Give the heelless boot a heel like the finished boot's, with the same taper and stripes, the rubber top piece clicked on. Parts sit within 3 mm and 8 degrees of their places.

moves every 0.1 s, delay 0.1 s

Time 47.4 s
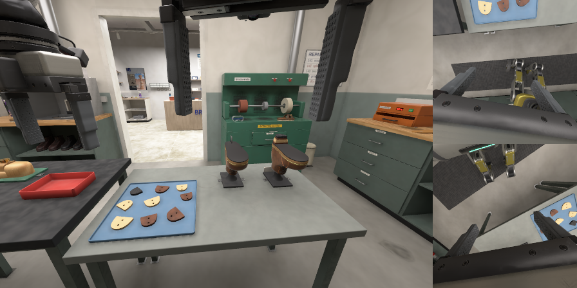C520 R506505287500600500403500522110e563472249 L435521312500600500597500477110e393488258 E513520

hold
B500500505
B500500516
B499500532
L499500499 B499500547
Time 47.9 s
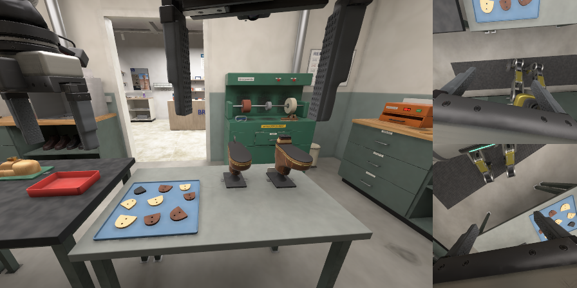C520 R506505287500600500403500522110e564472249 L435521312500600500597500478110e393488260 E513520

B499500559
R499500500 L499500500 B499500567
L499500500 B499500571
B499500570
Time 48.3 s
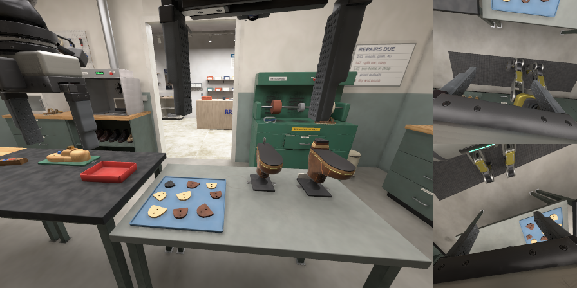C520 R506505287500600500403500522110e564472248 L435521312500600500597500478110e394488261 E513520

B499500564
B499500555
B499500542
L501500501 B500500527
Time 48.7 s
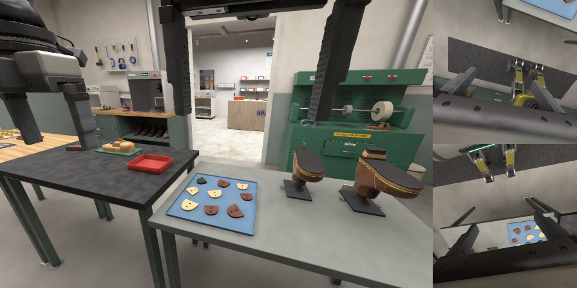C520 R506505287500600500403500522110e564472248 L435521312500600500597500478110e393489260 E513520

B501500512
R501500500 L502500501 B506500507
R501500500 B516500513
B529500524
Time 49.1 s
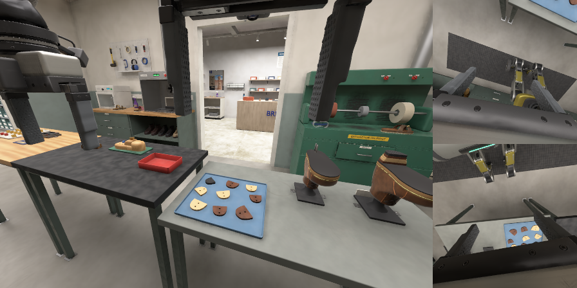C520 R506505287500600500403500522110e563472249 L435521312500600500597500477110e393488259 E513520

L499501502 B541501534
B550502542
B557503548
R499500501 B562503553
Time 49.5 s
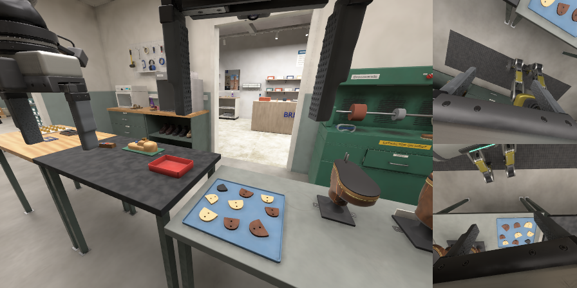C520 R506505287500600500403500522110e563472250 L435521312500600500597500478110e393488259 E513520

B565503555
B566503556
B564503554
B559503550
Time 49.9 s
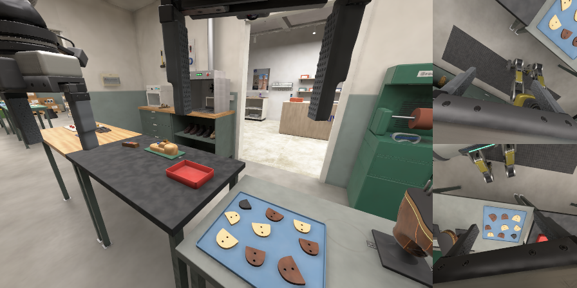C520 R506505287500600500403500522110e563472245 L435521312500600500597500478110e392488257 E513520

B552503544
B543502537
B533501529
B522500519
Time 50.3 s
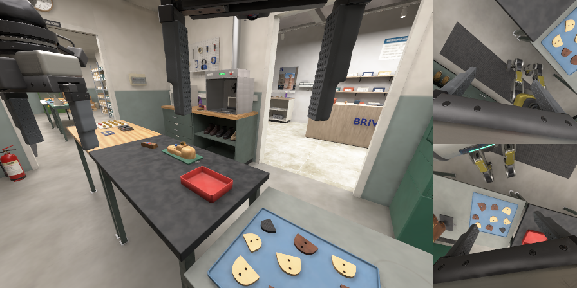C520 R506505287500600500403500522110e563472249 L435522312500600500597500478110e393488258 E513520

B510500509
L501500499
hold
R501500499
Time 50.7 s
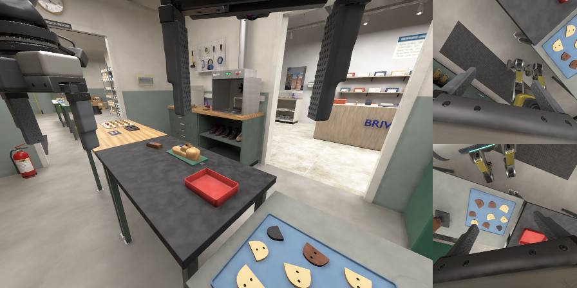C520 R506505287500600500403500522110e563472250 L435522312500600500597500478110e393488259 E513520

L500500501
hold
hold
hold
E500491
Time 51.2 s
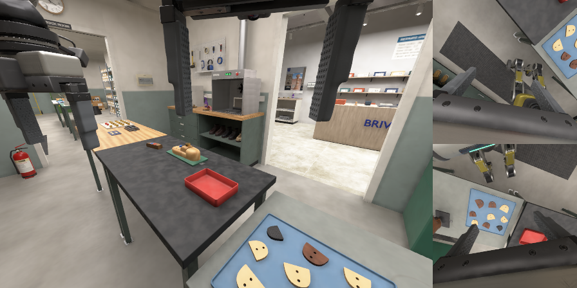C520 R506505287500600500403500522110e564472249 L435521312500600500597500477110e393488258 E513520

E500472
E500445
E500415
E461427
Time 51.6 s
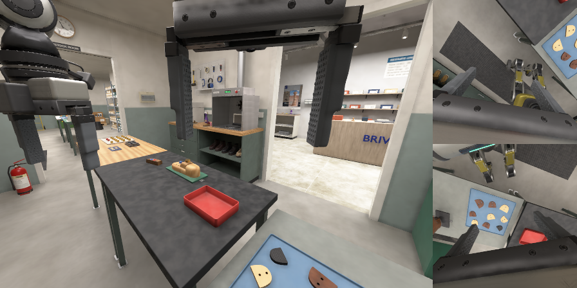C509 R506509287500600500403500523110e564476249 L435526312500600500597500477110e393492258 E513509

E411454
E366481
E341494
E330498
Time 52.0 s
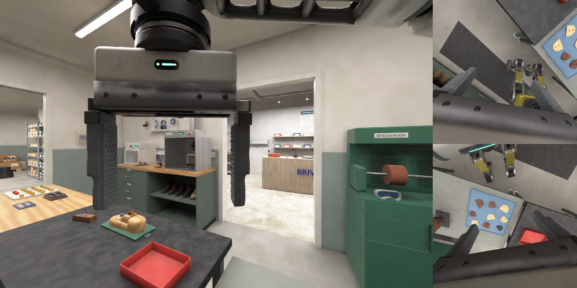C500 R479513284500600500403500477110e547480276 L405529276500600500597500523110e390496209 E486500

E381550
E434596
E477625
E493622
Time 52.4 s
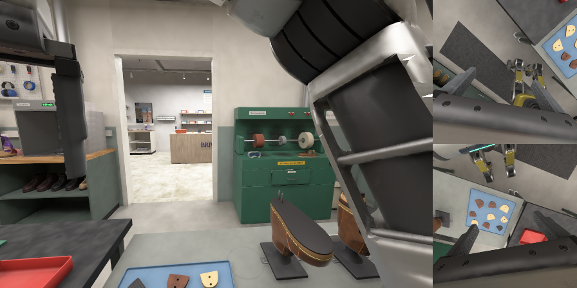C513 R459508272500600500419500441110e525475291 L393524235500600500581500559110e406491167 E463513

E498602
E499574
E499543
hold
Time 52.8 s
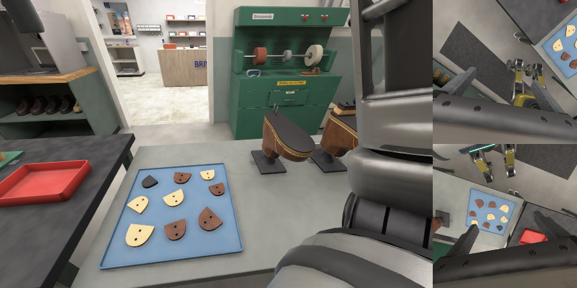C538 R458498273500600500421500439110e524465294 L393515235500600500580500561110e408481168 E462538

hold
hold
hold
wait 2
R503510503
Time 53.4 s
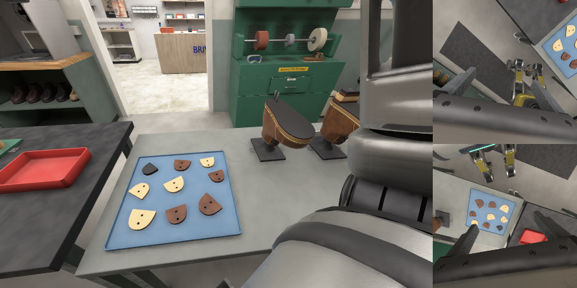C540 R458498274500600500421500439110e523465294 L393514235500600500579500561110e408481168 E462540

R507521508500499500461
R512532513
R515540516500498500500e520507522
R516544518e521508522
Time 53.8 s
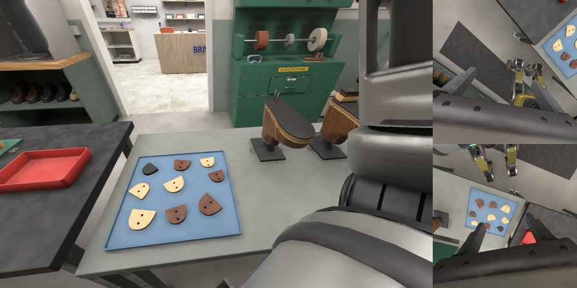C540 R461506277500600500421500438071e527466299 L393514235500600500579500561110e408481168 E462540

R517545518500499500500e519510522
R517546518500499500500e517513522
R517547519e516514521
R517546519500499500500e515514520
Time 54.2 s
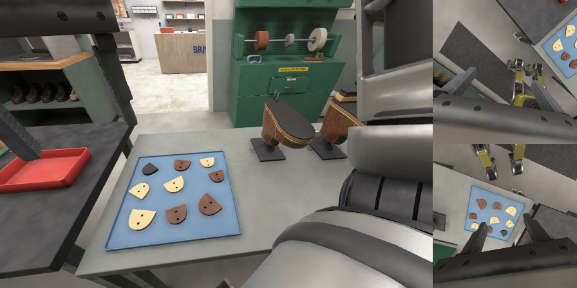C540 R468525284500600500423500437071e536471309 L393514235500600500579500561110e408481168 E462540

R517546518500498500500e513514519
R517546518e512516518
R517546519500499500500e511517517
R517546519500499500500e510517516
